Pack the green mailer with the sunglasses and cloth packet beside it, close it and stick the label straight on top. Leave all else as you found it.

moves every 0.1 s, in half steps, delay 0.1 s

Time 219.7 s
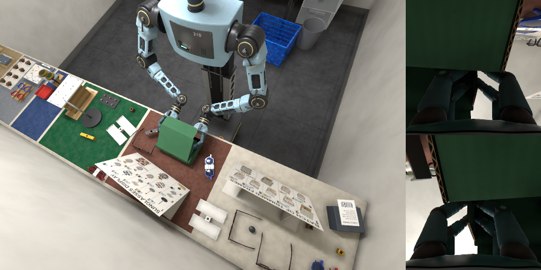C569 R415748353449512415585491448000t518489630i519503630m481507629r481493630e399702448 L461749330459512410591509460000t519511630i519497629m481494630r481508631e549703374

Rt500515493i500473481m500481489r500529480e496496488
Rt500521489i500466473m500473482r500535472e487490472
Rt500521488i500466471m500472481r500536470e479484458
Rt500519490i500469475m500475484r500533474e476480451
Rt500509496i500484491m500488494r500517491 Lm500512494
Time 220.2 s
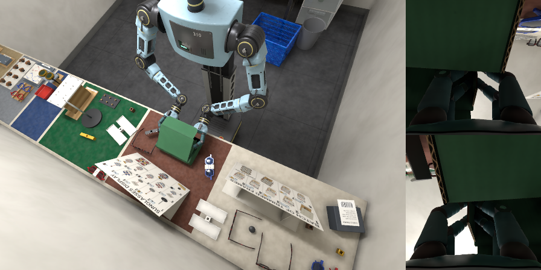C569 R415748353449512415585491448000t518490630i519502629m481507629r481494629e396700443 L461749330459512410591509460000t519511630i519497629m481494630r481508631e549703374

R501504504t500499500i500501500m500501500r500499500
R510502520t500497500i500503500m500503500r500497500e496496495
R523498540t500496500i500505500m500505500r500496500e499500508
R526496565503502498500t500487500i500520500m500514501r500485500 Li501516490r501480488
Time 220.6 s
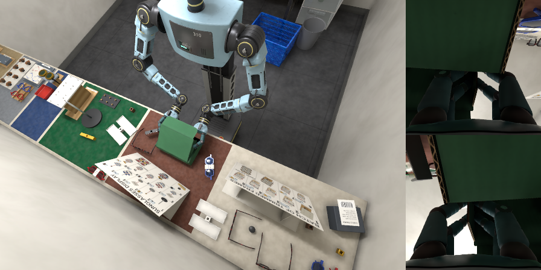C569 R416748354449512415585492448002t518486630i519504630m481509629r481490630e394699442 L461749329459512410591508460000t519511630i519497629m481494630r481508631e548703374

R518496584505506496500t500472500i500531501m500526502r500470499 L501500502r501478488
R498498601506510491500t500469500i500533501m500530502r500466499
R479500613508516487500t500482500r500478500
R466496605508520481500t500495500i500513500r500491500 Li501515491m501514493r501481489
